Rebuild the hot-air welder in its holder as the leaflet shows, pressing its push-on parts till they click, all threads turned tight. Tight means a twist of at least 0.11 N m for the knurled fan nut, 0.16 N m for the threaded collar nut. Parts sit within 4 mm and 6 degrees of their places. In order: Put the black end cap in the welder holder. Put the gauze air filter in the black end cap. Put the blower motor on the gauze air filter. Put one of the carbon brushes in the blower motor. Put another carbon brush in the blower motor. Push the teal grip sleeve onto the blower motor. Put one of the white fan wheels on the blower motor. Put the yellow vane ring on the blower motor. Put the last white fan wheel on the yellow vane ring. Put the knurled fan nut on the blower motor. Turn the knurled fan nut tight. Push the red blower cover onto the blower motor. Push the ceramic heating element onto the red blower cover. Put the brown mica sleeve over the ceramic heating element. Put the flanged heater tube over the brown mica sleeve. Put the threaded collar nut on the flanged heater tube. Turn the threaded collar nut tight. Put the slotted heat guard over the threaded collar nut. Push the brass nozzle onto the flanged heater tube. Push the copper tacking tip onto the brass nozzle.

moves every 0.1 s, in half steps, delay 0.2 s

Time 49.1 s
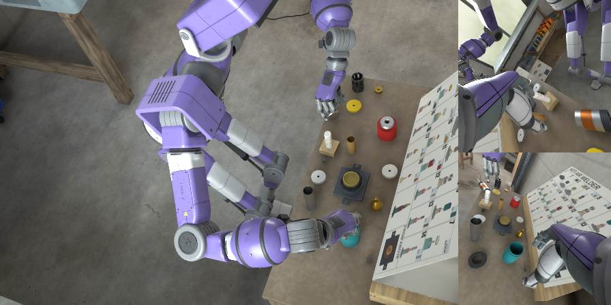C555 R493831393500600501577500563072t515503624i524590626m507590626r490540566e407803386 L498846506522594475573502569044t515494625i515413626m506457574r490459566e491781601

L488544571476544482500
L490544572475540484500t500502500
L492540568477534488500m500500499
L493536559480528490500
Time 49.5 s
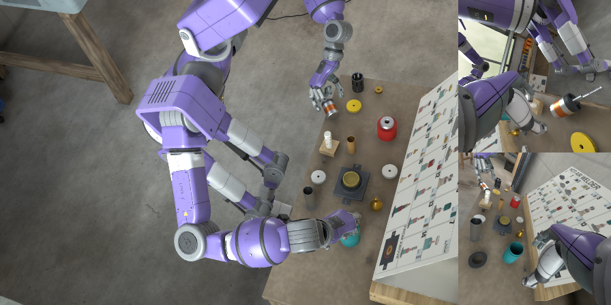C555 R493831393500600501577500563072t515503624i524590626m507590626r490540566e407803386 L496855520522584451590501543048t515496624i515410625m506457575r490459566e482776609

L492528545487520494500
L495518530492512497500
L496510517497508498500
L499506509
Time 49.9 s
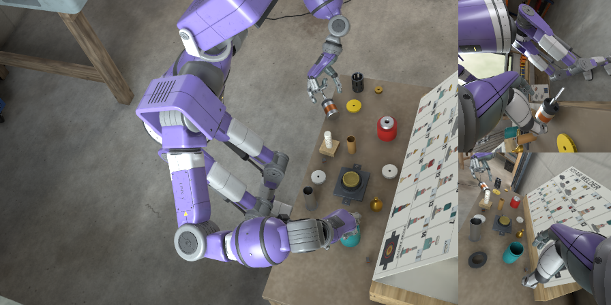C555 R493831393500600500577500563072t515503624i524590626m507590626r490540566e407803386 L494860530518577439596500528048t515497624i515410625m506457574r490459566e479775611

hold
hold
hold
hold
hold
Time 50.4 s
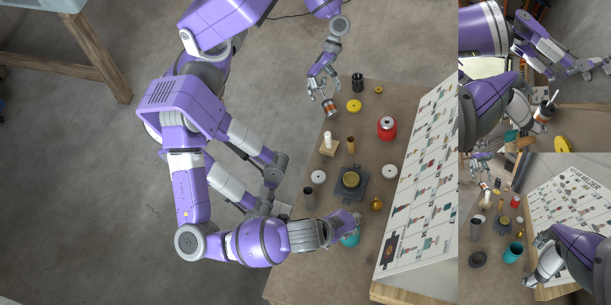C555 R493831393500600500577500563072t515503624i524590626m507590626r490540566e408803386 L494861531517577438596500527048t515497624i515410625m506457574r490459566e479775611

L502512489t500496500i500505500
L505526477t500494500i500506500
L507532474i500506500
L508532472t500495500i500506500
L507526478t500495500i500504500e519522481
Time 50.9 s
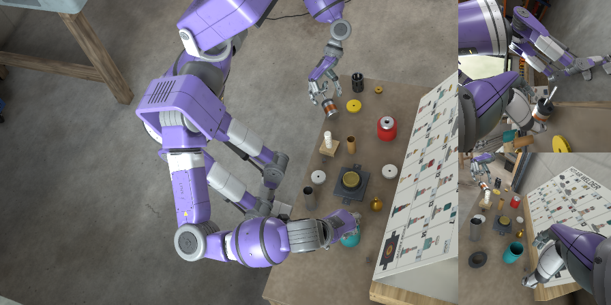C555 R493831393500600500577500563072t515503624i524590626m507590626r490540566e408803386 L495866527517577438596500527041t515492624i515416625m506457574r490459566e481780608

L503518485t500494500i500506500
L503510492498500499500t500499500i500501500
Lt500496500i500505500
L500500500500500500500t500501500i500498500
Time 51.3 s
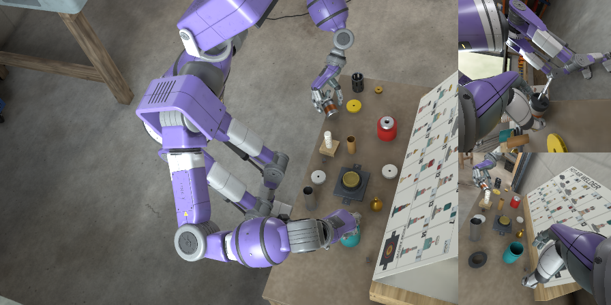C555 R493831393500600500577500563072t515503624i524590626m507590626r490540566e408803386 L496870524517576438596500527032t515486624i515421625m506457574r490459566e484784605

hold
hold
Lt500497500i500503500
Lt500495500i500505500
hold
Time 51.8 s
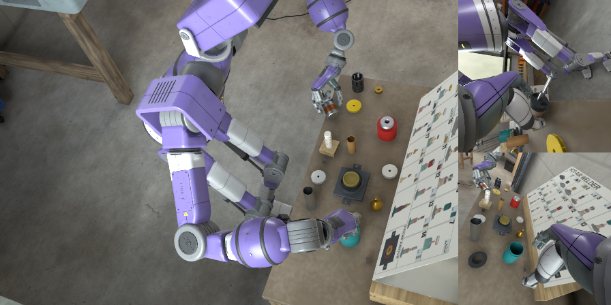C555 R493831393500600500577500563072t515503624i524590626m507590626r490540566e408803386 L496870524517577438596500527033t515487624i515420625m506457574r490459566e484784605

Lt500496500i500505500
Lt500496500i500504500
Li500504500
Lt500496500i500504500
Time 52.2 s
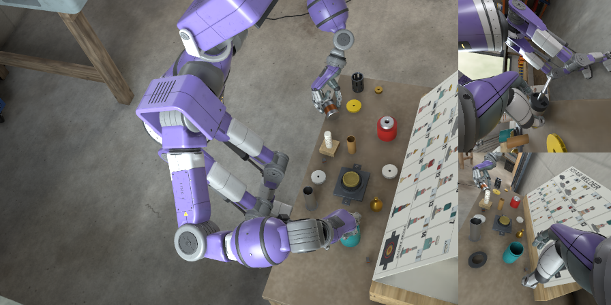C555 R493831393500600500577500563072t515503624i524590626m507590626r490540566e408803386 L496870524517576438596500527025t515481624i515426625m506457574r490459566e484784605

Li500505499
Lt501485497i502515497m500500498r500500498
Lt502475493i503525493m500500497r500500497
Lt502472492i504527492m500500497
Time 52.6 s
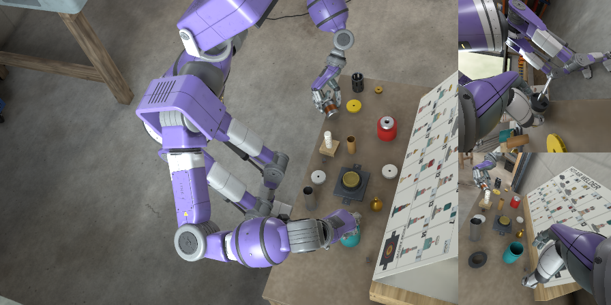C555 R493831393500600500577500563072t515503624i524590626m507590626r490540566e408803386 L496870524517576438596500527023t515480624i515428625m506457573r490459565e484784605

Lt502472492i503528491m500500497r500500497
Lm500500497r500500497
Lm500500497
Li505528491m500500497r500499497
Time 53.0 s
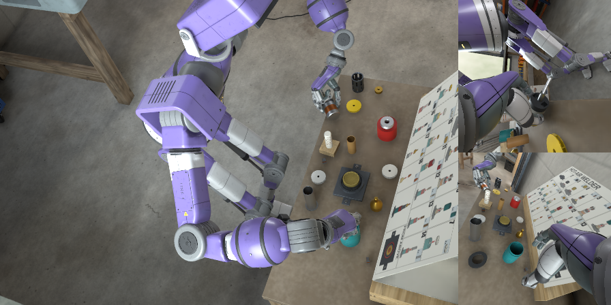C555 R493831393500600500577500563072t515503624i524590626m507590626r490540566e408803386 L496870524517577438596500527021t515479624i514429625m506457569r490459561e484784605

hold
Lt502471491m500500497r500499497
L502496501
L502486501
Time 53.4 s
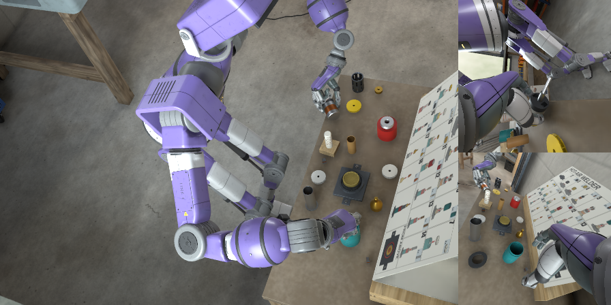C555 R493831393500600500577500563072t515503624i524590626m507590626r490540566e408803386 L496870524517576438596500527021t515479624i515429625m506457566r490458558e484784605

L500474500m500499498r500499498
L501460498504494500500
L506450499509486504500
L519452496519474507500
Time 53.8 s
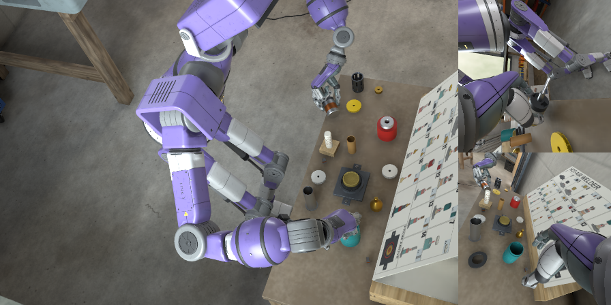C555 R493831393500600500577500563072t515503624i524590626m507590626r490540566e408803386 L496865524518577439596500528021t515478624i516429625m506456563r490457556e483781607

L531462492527462513500
L538472489530456517500
L541480488529456518500
L540486490526456522500
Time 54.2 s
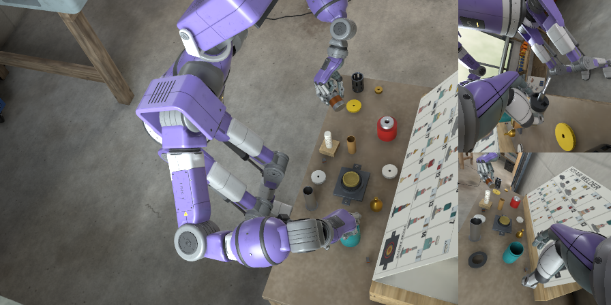C555 R493831393500600500577500563072t515503624i524590626m507590626r490540566e408803386 L503857523524589460586500552021t515478624i516429625m506456563r490457555e483777608

L539490492525454523500
L539492492524454525500
L539494492522456528500
L539496492520456532500e531504475
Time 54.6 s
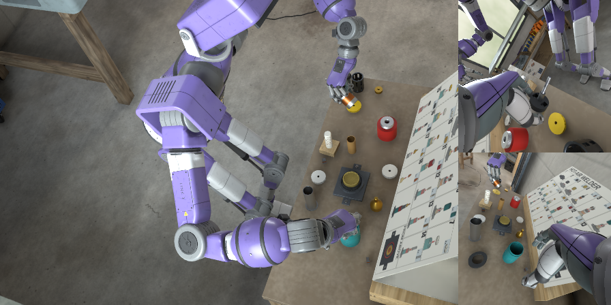C555 R493831393500600500577500563072t515503624i524590626m507590626r490540566e408803386 L511856522517597485564500577021t515478624i516429625m506456563r490457555e488779604

L539496492518454531500
L538496493516454531500
L538498496512454534500
L538498496507456533500
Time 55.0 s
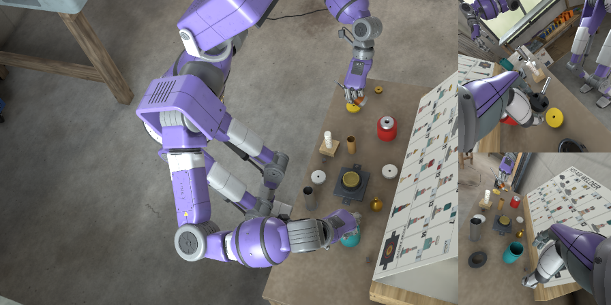C555 R493831393500600500577500563072t515503624i524590626m507590626r490540566e408803386 L518855521495600501534500594021t515478624i516429625m506456563r490457555e494780598

L537500498506456532500t503472492m500499500
L539500499504456534500
L539502499499456535500
L540502500497456534500
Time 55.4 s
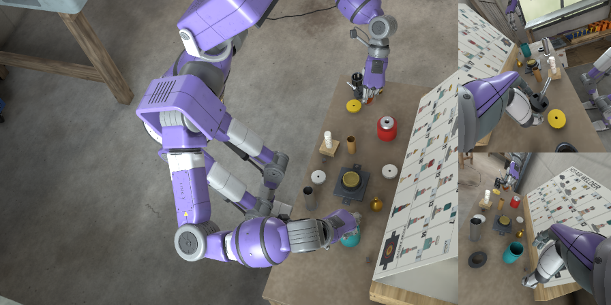C555 R493831393500600500577500563072t515503624i524590626m507590626r490540566e408803386 L526855521469595500501500600022t515478624i516429625m506455563r490457555e497783594

L542504501494456534500t504472491
L543506499491456532500
L542508501489456531500
L544510502485456531500e505522482
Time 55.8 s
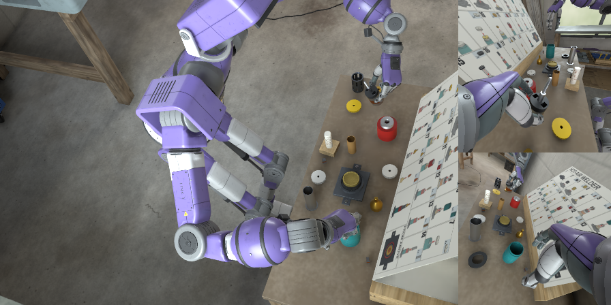C555 R493831393500600500577500563072t515503624i524590626m507590626r490540566e408803386 L534856520448583482468501595022t515478624i516429625m506455563r490457555e499788590

L544514502484458528500
L537524502487466520500
L525530502489476514500e495542478
L512530500493488507500e492540478
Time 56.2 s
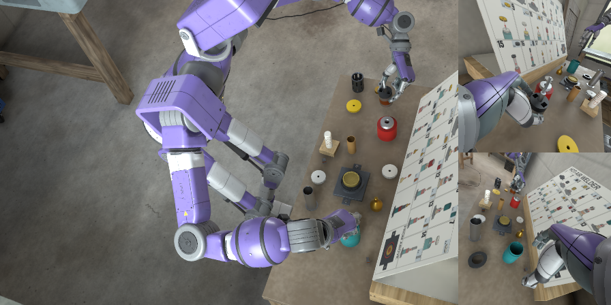C555 R493831393500600500577500563072t515503624i524590626m507590626r490540566e407803386 L543859519441568457441500581022t515478624i516429625m506455563r490457555e499793585

L503530499498496503500e493532481
L500520500
L500510500
L500502500
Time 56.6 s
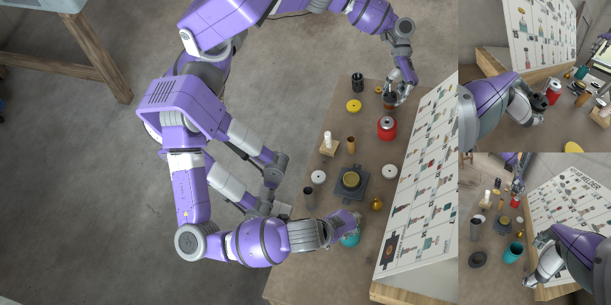C555 R493831393500600500577500563072t515503624i524590626m507590626r490540566e408803386 L544865519441564451437501578022t515478624i516429625m506455563r490457555e498800581

hold
hold
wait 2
L500502500
L500508500
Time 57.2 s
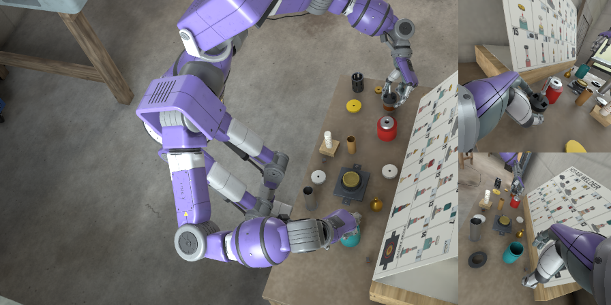C555 R493831393500600500577500563072t515503624i524590626m507590626r490540566e408803386 L544865519441564451437501578022t515478624i516429625m506455563r490457555e498801581

hold
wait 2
L500498500
hold
hold
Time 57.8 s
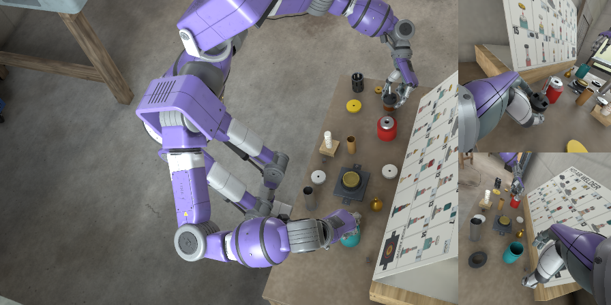C555 R493831393500600500577500563072t515503624i524590626m507590626r490540566e408803386 L544866519441564451437501578022t516478624i516429625m506455563r490457555e498801580

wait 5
L500502500t503480495i502520495
L500504500500498500500t501494499i501506499
Lt500501500i500499500
Lt499501500i500499500
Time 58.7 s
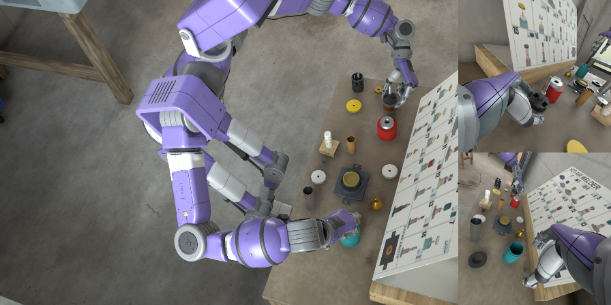C555 R493831393500600500577500563072t515503624i524590626m507590626r490540566e408803386 L544866519441564451437501577022t517479624i516428625m506455563r490457555e498801581

Lt499501500i500498500
L500502500t499502500i500498500
Lt500507500i500494500m500501502r500501502
L500498500t499509500i499492500m500501506r500501505
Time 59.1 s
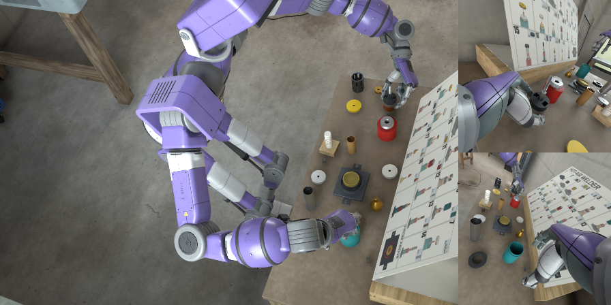C555 R493831393500600500577500563072t515503624i524590626m507590626r490540566e408803386 L544867519441564451436501577026t516481624i516425625m506455563r490457555e498801581

L500484500t499506500i499494500r500501505e494500510
L500466500m500500506r500501505
L500450500m500500505r500501505
L500438500m500500505r500501505
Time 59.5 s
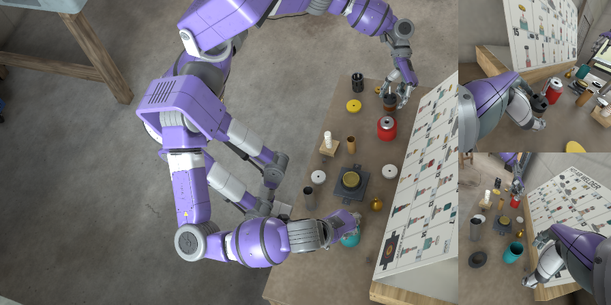C555 R493831393500600500577500563072t515503624i524590626m507590626r490540566e408803386 L544863519441564451436501577036t515489624i515418625m506456569r490459561e497801583

L500436500
L500438500
L502434501
L500440500
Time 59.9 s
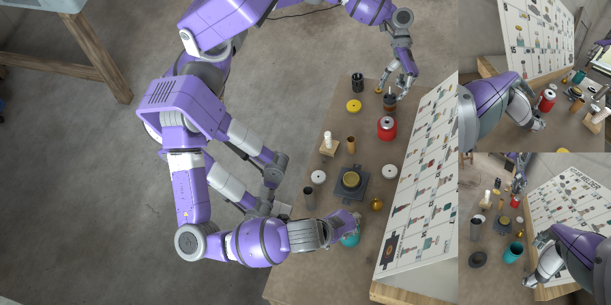C555 R493831393500600500577500563072t515503624i524590626m507590626r490540566e408803386 L544850519441565451436501577037t515489624i515418625m506456574r490460565e496794590

L500450500
L500464500
L500478500
L500488500
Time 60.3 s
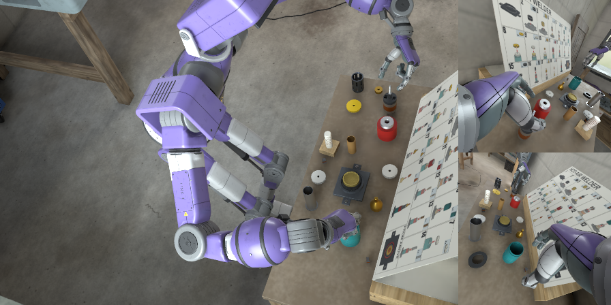C555 R493831393500600500577500563072t515503624i524590626m507590626r490540566e408803386 L544839519441565451436501577037t515489624i515418625m506456574r490460566e495789593

hold
hold
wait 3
Li500498500m500501501
Lt500505501i502493501m499500512
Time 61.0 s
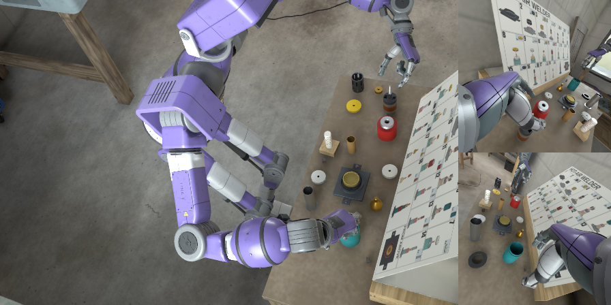C555 R493831393500600500577500563072t515503624i524590626m507590626r490540566e408803386 L544837519441564451436501577037t515489624i515418625m506456574r490460566e495789594

Lt500514501i505487501m499488533
Lt500520499i506481499m499458547
Lt501518498i506486499m501445538
Li505489498m501452518
Lt500505499m501472502
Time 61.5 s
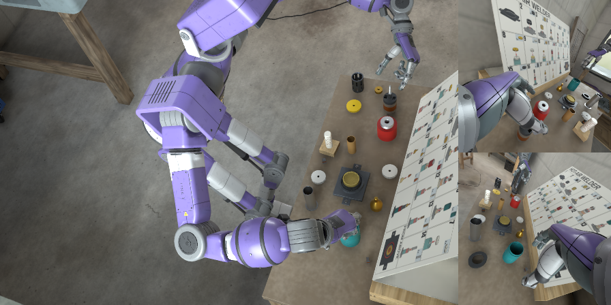C555 R493831393500600500577500563072t515503624i524590626m507590626r490540566e408803386 L544837519441564451436501577072t515505625i520401626m505434617r490460566e495789594

hold
hold
hold
L502496501506498494500t500491501i500506501m500506500e499484509
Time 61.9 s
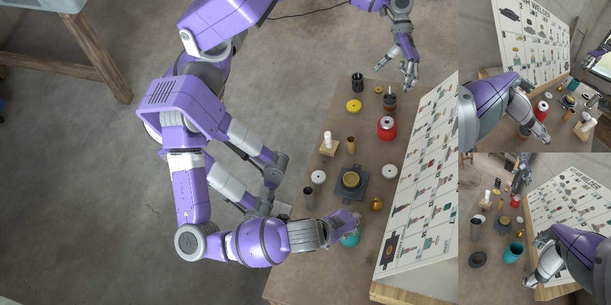C555 R493831393500600500577500563072t515503624i524590626m507590626r490540566e408803386 L544837519441564451436501577096t515512623i524394624m506395625r490460566e495789594

L502492504513494487500i500511501m500512500
L503490507521488478500t500492501i500512501m500512500
L501490506527482470500t500494500m500505500
L499492502533480464500i500501499m500502500
